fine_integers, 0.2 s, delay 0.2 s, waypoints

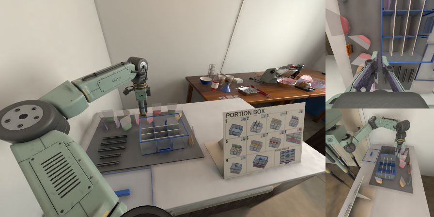R 732 -91 164, 0 0 -100, -98 18 0, 8. Base. Camera 238 -30 542, 75 -27 -60, -34 -94 0
73224,-9138,16397,-20169,24078,52,800,0,0,0

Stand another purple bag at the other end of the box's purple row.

73746,-7755,16364,-20166,24066,61,1999,0,0,0
